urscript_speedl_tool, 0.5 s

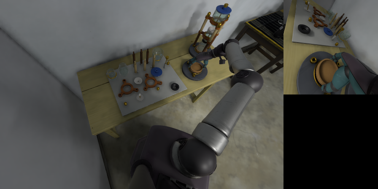R 416 699 588, 1 100 0, -96 0 28, 85, tips 15 -2 124, 24 98 125, 6 98 125, -10 43 56, -22 41 51. Camera 750, 0 89 45, 100 0 0

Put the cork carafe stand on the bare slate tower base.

speedl(in_tool([-0.003, 0.001, 0.020, -0.02, -0.01, 0.00]), a=5)
rq_move(67)
set_thumb([0.000, 0.000, 0.000])
set_index([0.000, 0.000, 0.000])
set_middle([0.000, 0.000, 0.000])
set_ring([0.000, 0.000, 0.000])
set_little([0.000, 0.000, 0.000])
